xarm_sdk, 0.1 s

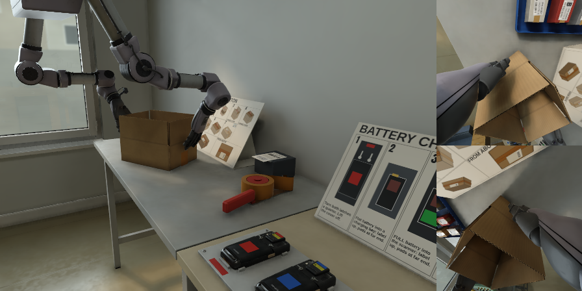R 445 -89 175, -37 92 -15, 4 -14 -99, 24, tips 56 104 74, 30 142 97, 5 144 112, -20 144 99, -44 122 85. L 346 157 176, 37 -92 -15, 7 -13 99, 23, tips 56 -104 74, 30 -141 99, 5 -143 112, -20 -141 101, -44 -122 85. Base. Camera -230 -1187 434, 59 76 -26, 79 -61 1
right.set_servo_cartesian([445.5, -88.5, 175.3, -98.5, 0.7, 22.1])
right.set_gripper_position(215)
right.move_thumb(55.6, 103.7, 74.1)
right.move_index(30.2, 142.3, 96.8)
right.move_middle(5.0, 143.5, 111.6)
right.move_ring(-20.0, 143.6, 99.4)
right.move_little(-44.2, 121.8, 85.1)
left.set_servo_cartesian([346.0, 157.3, 175.9, 98.7, 0.9, 22.2])
left.set_gripper_position(207)
left.move_thumb(55.6, -103.8, 74.0)
left.move_index(30.1, -141.4, 99.1)
left.move_middle(5.0, -143.0, 112.3)
left.move_ring(-19.7, -141.5, 100.9)
left.move_little(-44.3, -122.0, 85.5)
base.move(0.0, 0.0, 0.0)

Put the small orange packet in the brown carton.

right.set_servo_cartesian([442.7, -105.2, 225.4, -98.2, -3.7, 22.1])
right.set_gripper_position(249)
right.move_thumb(56.2, 104.2, 74.2)
right.move_index(30.2, 142.4, 97.9)
right.move_middle(5.0, 152.5, 103.6)
right.move_ring(-20.0, 145.6, 96.4)
right.move_little(-44.4, 121.7, 85.0)
left.set_servo_cartesian([332.8, 167.8, 226.1, 98.1, -4.1, 22.2])
left.set_gripper_position(245)
left.move_index(30.0, -143.0, 97.5)
left.move_middle(5.0, -151.0, 104.3)
left.move_ring(-19.7, -144.1, 97.5)
left.move_little(-44.1, -122.1, 85.3)
base.move(0.0, -0.1, 0.0)
